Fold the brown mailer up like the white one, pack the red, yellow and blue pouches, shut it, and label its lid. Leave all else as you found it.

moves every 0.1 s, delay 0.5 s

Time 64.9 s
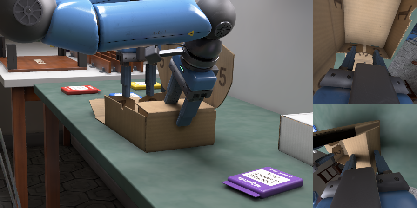C512 R513557502476584549538555425053e454506441 L491558547500600501409500459049e412505536

R502506509499501489497
R502510509496502488500
R502513509493502487500 L497517500498500501500
R501511508495501491500
hold
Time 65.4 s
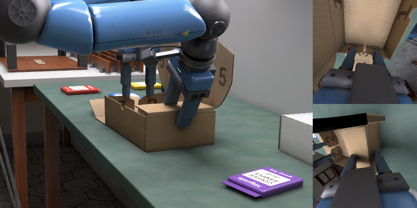C512 R513558502482585549541552425054e451506440 L491558547500600501409501459049e412506536

R500505508502500501500
hold
hold
hold
R501510505499501495490
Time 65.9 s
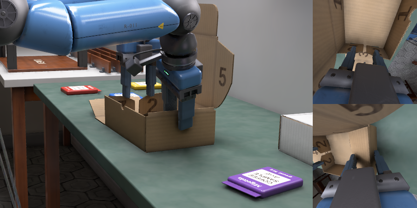C512 R513561503503591540549534419052e445507437 L491558547500600501409501459050e413506536

R503515503496503488490
R505516501496503484490
R506514498498503483500
R507510495498504484500
R506506497498504488490
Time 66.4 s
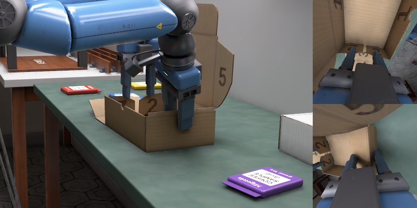C512 R514562503505592540548533419052e445507437 L491558547500600501409501459050e413506536

R504503499498502494500
hold
R503502500499500500481
hold
R501501502 L502501501500500500500
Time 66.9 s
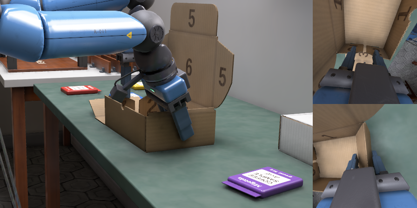C512 R516568502534588534550514414035e437506431 L491558547501600500409501459049e412506536

hold
hold
R500501501501500501494
hold
hold
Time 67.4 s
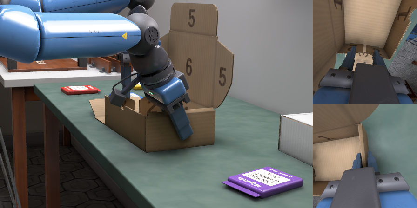C512 R516568501538587531549510413018e436506430 L491558547500600501409501459050e412506536

hold
hold
hold
hold
R499500501502499501506 L500503500
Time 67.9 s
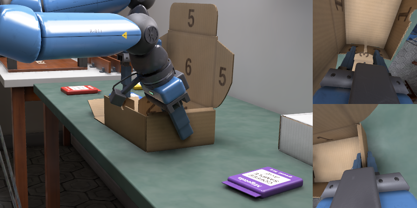C512 R517568501538587530548509413017e436506430 L492558547501600501409501459052e412506536

R499500502502499500500 L497509501499500501500
R499500501502499498500 L495514501
R500501499500502493500 L495515501
R502503496497504489500 L495515501
R502503497497503492500
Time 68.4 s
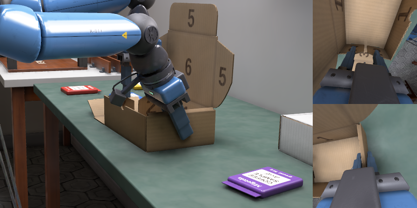C512 R517568501539587530548509413016e436506430 L492558547501600501409501459052e412506536

R501504497498501497490
L495515500
hold
hold
R500505498499500500496
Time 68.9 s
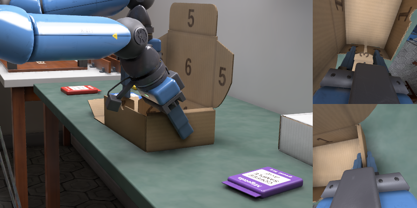C512 R517568501549582528546503411015e434506428 L491558547501600501409502459051e412505536

R500508498
R500513498
R500518498
R500523498 L495515500
R499524498
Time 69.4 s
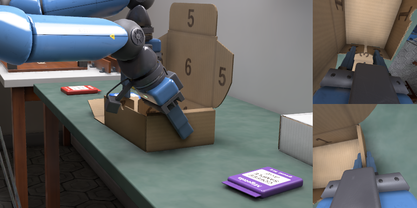C512 R517568500551582527545502411013e434506427 L491558548501600501409502459051e412506536

R500523498
R500522499500500502504
R500519499501500501500
R500513499
R500507499
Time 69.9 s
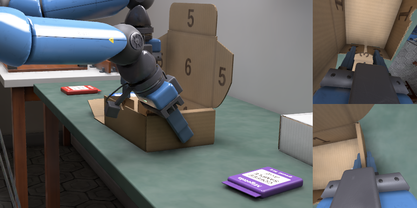C512 R517570500552581527545501411014e434506427 L491558548502600501409502459051e412505536

R500506499
hold
hold
hold
hold
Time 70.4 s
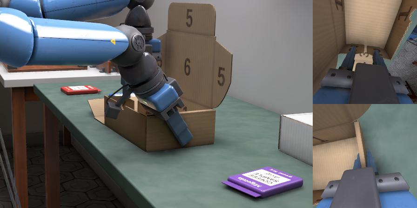C512 R517571500550582526545501411014e435506428 L491558548501600501409501459050e412506536

L495509500499492502500
L495502501499485502460
L495493503499482501460
L495483507499481500460
L494482514499482500460
L491490521500483500464
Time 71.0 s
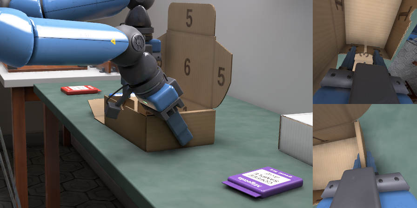C512 R517571500550582526545501411014e435506428 L491558548501600501409501458050e412506536

L489496525500482500500
L489500525500482500500
L489502525500483500500
L489504525500483501500
L489505525500483501500
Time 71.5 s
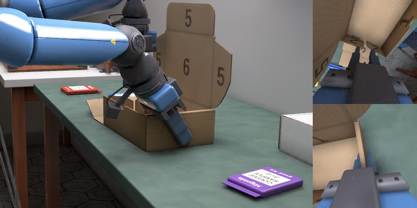C512 R517571500550583527546501411014e435506428 L488552552500600499429499430014e410506537

L489506525501483500500
L489508525501482500500
L489508524500482500500
L490507524500483500500
L490509524500483500500
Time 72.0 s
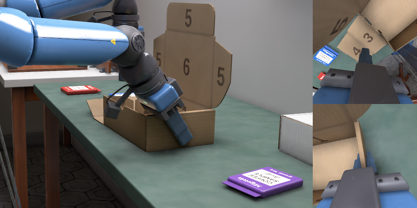C512 R517571500550583527546501411014e434506428 L481552565500600499453499412000e408506538

L490512523501483501500
L491516520501483501500
L495521513500483500500
L498525506500482500500
L500523502501483500500
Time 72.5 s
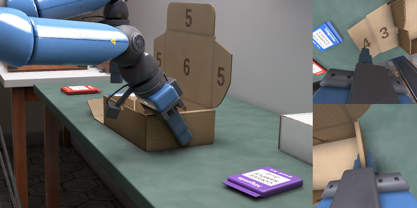C512 R517571500550583527546501411014e435506427 L474556579500600499488499401000e406506539

L500520500501483500500
L500515499500483500500
L501509499500484500500
L501504500500490500500
hold
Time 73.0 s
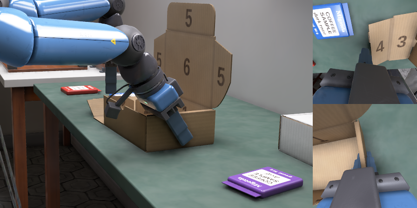C512 R517571500550583526545501411014e435506428 L471566587500600499518499402000e406506540

hold
L501500500500500500500
hold
L502500496
L504500491
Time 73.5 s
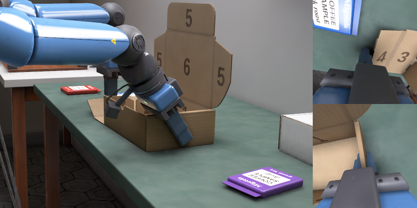C512 R517571500549583526545501411014e435506428 L471572586500600500545500411000e406506540

L505496488501500500500
L505488489
L507484487496500499500
L508486483489500496500
L511485478484500493500
L513482473483500492500
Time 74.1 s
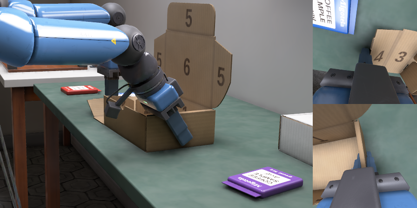C512 R517571500549583526545501411014e435506428 L472572584500600500545500411000e406506540

L515478471483500492500
L515474470482500491500
L512478476486501493540
L506490488493501497540
L502498497498500499540
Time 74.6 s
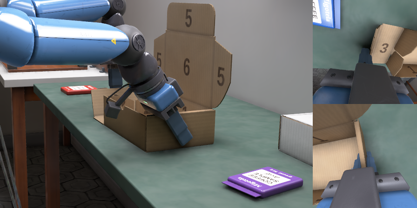C512 R517571500549583526545501411014e435506428 L477562574510598481545479413000e405506539

L501500500500500500540
L501501500500500500540
L501501500500500500540
L501501500500500500532
hold
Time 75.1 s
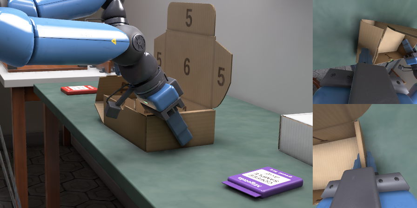C512 R517571500549583526546501411014e435506428 L482554564519591463541459419000e406506540

hold
hold
L505502490496500499500
L513506474489500495500
L516510467488500493493
